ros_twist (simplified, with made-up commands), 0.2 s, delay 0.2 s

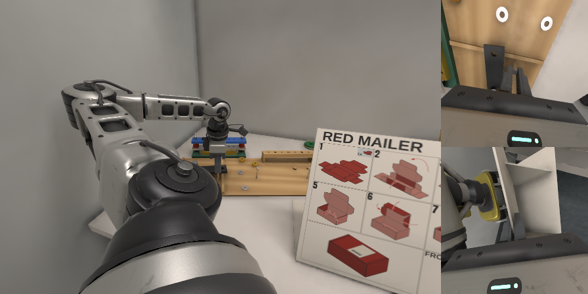R 242 -111 174, -46 35 -81, 87 0 -49, 3. L 190 541 62, 0 0 -100, -29 -96 0, 10. Base. Head 74 29. Camera 66 87 405, 25 84 -48, 96 -28 0

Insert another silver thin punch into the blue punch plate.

right_twist: {linear: {x: 0.000, y: 0.000, z: 0.000}, angular: {x: 0.00, y: 0.00, z: 0.00}}
right_gripper: {position: 0.000}
left_twist: {linear: {x: 0.035, y: 0.087, z: 0.132}, angular: {x: 0.00, y: 0.00, z: 0.00}}
left_gripper: {position: 0.000}
cmd_vel: {linear: {x: 0.000, y: 0.000}, angular: {z: 0.00}}
head: {pan: 0.00, tilt: 0.00}
